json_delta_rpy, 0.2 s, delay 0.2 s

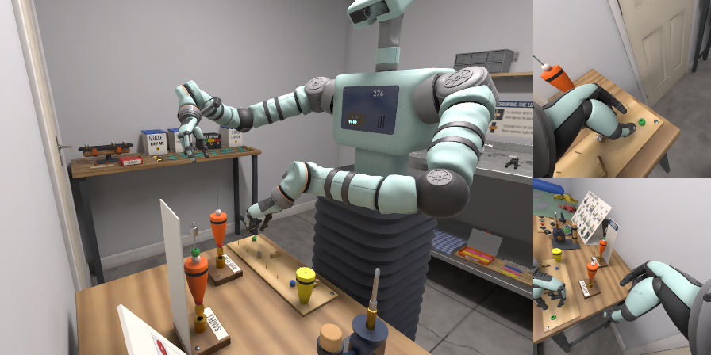R 538 -178 248, -24 35 -91, 82 57 0, 32, tips 13 9 105, 13 70 106, 5 36 62. L 435 -58 55, -10 -35 -93, -96 26 0, 12, tips 12 -22 104, 12 -57 105, 6 -37 62. Base. Camera 812 530 407, -55 -79 -28, -82 57 1

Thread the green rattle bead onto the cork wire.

{"left": {"position": {"x": -1.7, "y": -7.4, "z": -14.2}, "grip": 0.14}}
